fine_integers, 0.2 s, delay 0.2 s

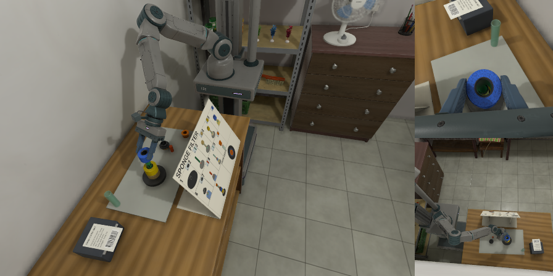R 733 -101 168, 66 -17 -73, -23 -97 2, 50. Base. Camera 1116 361 824, -60 -28 -75, -33 94 -9
73299,-10122,16787,28084,-3238,11136,5015,0,0,0

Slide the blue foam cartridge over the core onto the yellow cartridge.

74138,-9905,15137,28080,-3246,11140,4715,2,0,-2
